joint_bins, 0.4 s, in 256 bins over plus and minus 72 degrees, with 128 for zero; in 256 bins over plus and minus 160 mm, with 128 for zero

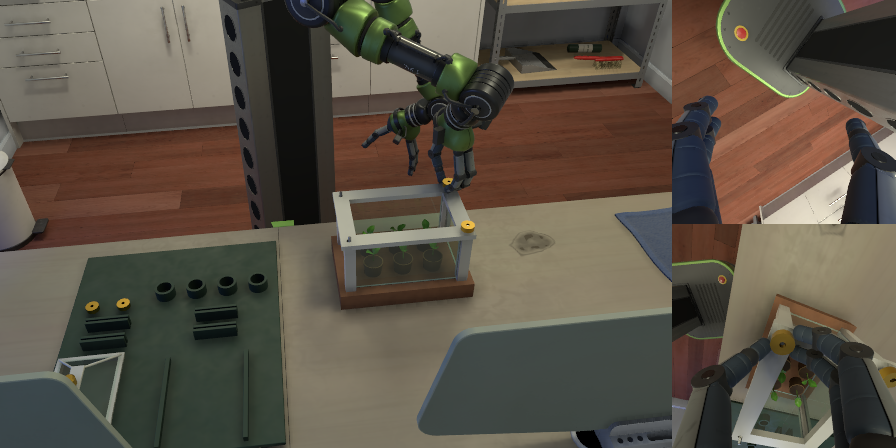R joints -30 34 41 19 -109 30, 497 60 925, 1 0 -100, 100 1 1, 19, tips 0 -21 146, 12 18 147, -12 12 147. L joints 34 -10 45 0 -95 0, 79 218 704, -28 -20 -94, -77 -53 34, 126, tips 0 75 145, 12 -74 147, -12 -74 147. Torso joints 825. Base. Camera 1252 -646 1640, -67 39 -63, 52 85 -3

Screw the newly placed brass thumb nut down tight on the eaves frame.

131 123 136 142 135 153 1 128 144 122 128 116 124 128 117 123 128 128 128 128 128 128 255 128 128 128 128 128 128 128 128 128 128 128 128 128
